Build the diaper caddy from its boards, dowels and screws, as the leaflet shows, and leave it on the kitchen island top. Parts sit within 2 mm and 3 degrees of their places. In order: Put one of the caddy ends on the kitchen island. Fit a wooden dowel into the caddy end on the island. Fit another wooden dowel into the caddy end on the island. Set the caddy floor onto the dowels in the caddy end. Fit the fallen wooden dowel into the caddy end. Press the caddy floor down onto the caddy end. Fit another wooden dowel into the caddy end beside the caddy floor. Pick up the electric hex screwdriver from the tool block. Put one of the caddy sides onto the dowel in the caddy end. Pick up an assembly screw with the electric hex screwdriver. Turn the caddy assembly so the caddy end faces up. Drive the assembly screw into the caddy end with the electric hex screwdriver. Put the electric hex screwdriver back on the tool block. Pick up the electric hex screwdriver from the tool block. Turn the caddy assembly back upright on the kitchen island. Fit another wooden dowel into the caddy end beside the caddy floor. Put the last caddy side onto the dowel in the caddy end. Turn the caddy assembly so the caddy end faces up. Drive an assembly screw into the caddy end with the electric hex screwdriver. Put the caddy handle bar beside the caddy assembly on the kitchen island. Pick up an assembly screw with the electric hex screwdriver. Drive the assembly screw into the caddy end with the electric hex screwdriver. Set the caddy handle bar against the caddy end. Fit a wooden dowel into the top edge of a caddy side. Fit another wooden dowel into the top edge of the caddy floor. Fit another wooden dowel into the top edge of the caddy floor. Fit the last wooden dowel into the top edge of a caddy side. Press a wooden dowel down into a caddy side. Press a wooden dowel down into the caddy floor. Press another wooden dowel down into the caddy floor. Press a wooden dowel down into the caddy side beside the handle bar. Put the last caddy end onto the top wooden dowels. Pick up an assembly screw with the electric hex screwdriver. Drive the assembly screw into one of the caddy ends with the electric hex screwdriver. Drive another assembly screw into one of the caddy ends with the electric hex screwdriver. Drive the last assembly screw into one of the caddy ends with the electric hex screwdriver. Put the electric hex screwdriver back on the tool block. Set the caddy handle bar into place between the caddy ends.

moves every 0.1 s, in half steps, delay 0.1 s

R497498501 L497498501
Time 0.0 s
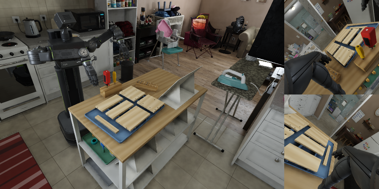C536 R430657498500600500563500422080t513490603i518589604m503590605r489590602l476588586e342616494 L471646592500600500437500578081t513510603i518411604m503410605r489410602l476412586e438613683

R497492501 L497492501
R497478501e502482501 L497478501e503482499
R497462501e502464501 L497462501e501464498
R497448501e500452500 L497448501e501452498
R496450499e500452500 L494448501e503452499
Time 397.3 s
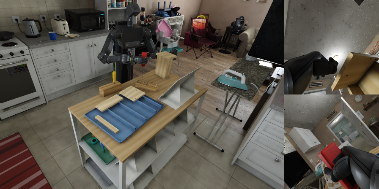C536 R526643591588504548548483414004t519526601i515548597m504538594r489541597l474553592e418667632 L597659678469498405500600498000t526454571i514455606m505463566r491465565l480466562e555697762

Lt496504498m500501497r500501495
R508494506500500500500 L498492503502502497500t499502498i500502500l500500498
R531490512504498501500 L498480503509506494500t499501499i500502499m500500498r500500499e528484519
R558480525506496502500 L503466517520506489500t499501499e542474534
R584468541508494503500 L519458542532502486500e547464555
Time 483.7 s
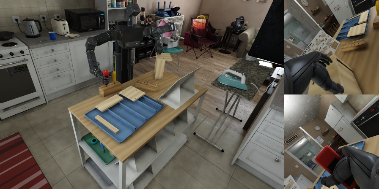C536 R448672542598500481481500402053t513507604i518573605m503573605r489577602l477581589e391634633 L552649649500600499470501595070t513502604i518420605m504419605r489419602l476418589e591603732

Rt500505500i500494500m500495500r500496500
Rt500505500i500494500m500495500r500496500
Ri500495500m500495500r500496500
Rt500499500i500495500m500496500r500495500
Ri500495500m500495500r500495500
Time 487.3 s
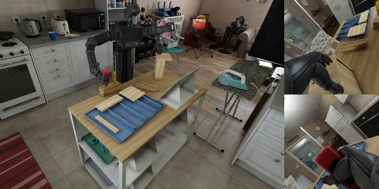C536 R449672542598499481481500402025t510507605i517548601m504542601r488544598l473576591e391634633 L552649649500600499470501595070t513502604i518420605m504419605r489419602l476418589e591603732

Rt502517501i500492498
hold
hold
Rt501516501i500494498m500491493r503493496
Rt500506501i500498500m500497498r501497499l501500500
Rt499500500i500501500m500501500r500501500l500501500
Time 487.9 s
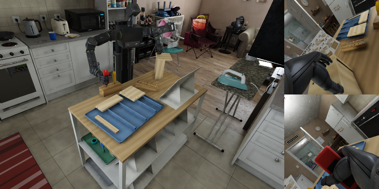C536 R448672542598499481481499402029t511502605i518547601m504542601r487544598l472575591e391635633 L552649649500600499470501595070t513502604i518420605m504419605r489419602l476418589e591603732

Rt500500501i500502500m501501500r499501500
R501498503t500500501i500502500m500502499r499502499l500501500
Rt500500501i500502500m500502499r499502499l501500500
Rt501499500i500508502m500507500r499505500l501502499
Rt502495499i500525503m500520502r500519502l503508497
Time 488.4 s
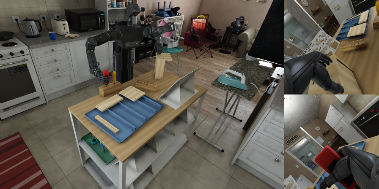C536 R448672542598499481481500402041t510496605i518552602m505546602r486548599l471576591e391634633 L552649649500600499470501595070t513502604i518420605m504419605r489419602l476418589e591603732

Rt502494498i499531502m499528502r502528502l504506498
Rt502493498i499525500m499526502r503528502l504502500
Rt501497499i500508500m499517501r501514501
Ri500499501r502508500l503498501
Ri500496501r502503500
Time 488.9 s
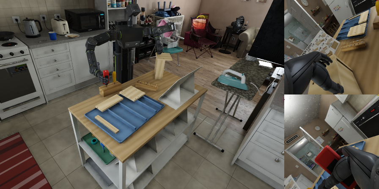C536 R448672542598500481481500402078t513489603i518583605m504578605r487578602l475581589e391634633 L552649649500600499470501595070t513502604i518420605m504419605r489419602l476418589e591603732

Rt500501500r502502500
Rt500502501
Rt500504501
Rt500504501
Rt500505501
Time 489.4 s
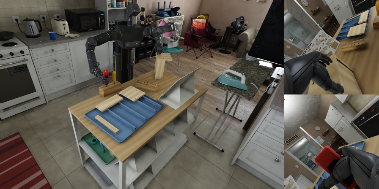C536 R448672542598500481481500402073t513493604i517579606m504579605r489580602l477580590e391634633 L552649649500600499470501595070t513502604i518420605m504419605r489419602l476418589e591603732

Rt500504500
R504496505500494500500t500505500
R507496505500488500500
R508496506500484500500
R510498507500482500500
R509498508502482501500e514512490
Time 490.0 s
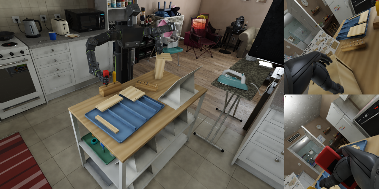C536 R449672543599500487487500401067t513499604i517579606m504579605r489580602l477580590e393634632 L552649649500600499470501595070t513502604i518420605m504419605r489419602l476418589e591603732

R509498508501484503500
R505498506502488501500
R505498506500492500500
hold
Rl499500500
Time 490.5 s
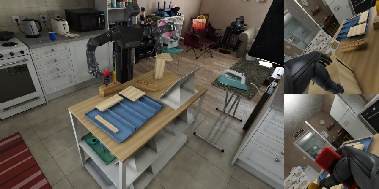C536 R450672544600500497497501400067t513499604i517579606m504579605r489580602l477581589e395636631 L552649649500600499470501595070t513502604i518420605m504419605r489419602l476418589e591603732

hold
hold
Ri500488500m500487500r500487500l499509495
Ri501481500m499485501r499483501l498508496
R502496504500500500500i502480499m499482498r498480498
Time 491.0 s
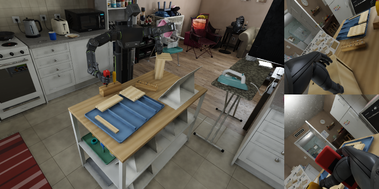C536 R451672544600500498498501400062t513499604i517573606m504574606r489574602l477584588e395636631 L552649649500600499470501595070t513502604i518420605m504419605r489419602l476418589e591603733

Ri501480497m500481495r500481496l497506496
Ri500481494m501481493r501482494l497507495
Ri499481493m501483492r502483493l498507494
Ri498483491m501484490r502484491
Ri497484490m501485489r502485490
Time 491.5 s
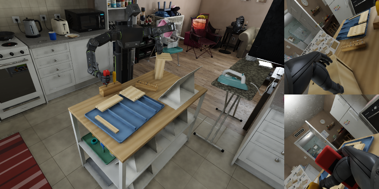C536 R451672544600500498498501400035t513498604i519545600m504546598r490545595l473593582e395636631 L552649649500600499470501595070t513502604i518420605m504419605r489419602l476418589e591603733

Ri497485489m501487488r502486489
Ri497486488m500487487r502487488
Ri497486488r502487488
Rt499503501i497487489r502487488
hold
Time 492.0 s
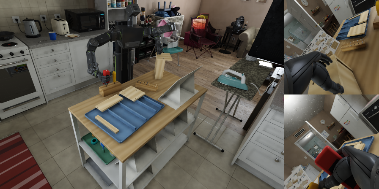C536 R451672544600500498498500400030t514495604i518538595m504539594r490540592l473594582e395636631 L552649649500600499470501595070t513502604i518420605m504419605r489419602l476418589e591603733

hold
R500496500503508499500
R497496498504518498500
R493496493505532496500
R491496492504540498500
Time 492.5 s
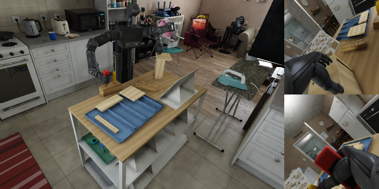C536 R450672543599498489490501401033t514492603i518538595m504539593r490539592l473594581e393636632 L552649649500600499470501595070t513502604i518420605m504419605r489419602l476418589e591603733

R490496493506546499500
R493496495504548501500
R494496498504548501500
R494496498503548499500
R494498498503548499500
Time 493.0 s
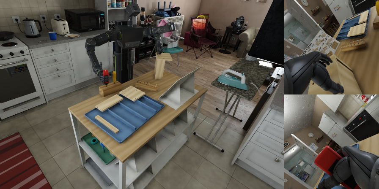C536 R448671539590497457457503410033t514492603i518538595m504539593r490539592l473595581e388637636 L552649649500600499470501595070t513502604i518420605m504419605r489419602l476418589e591603733

R494498498503548502500
R494498501503544502500
R494498501503540502500e520494485
R496498502504532501500
R497498501504526501500
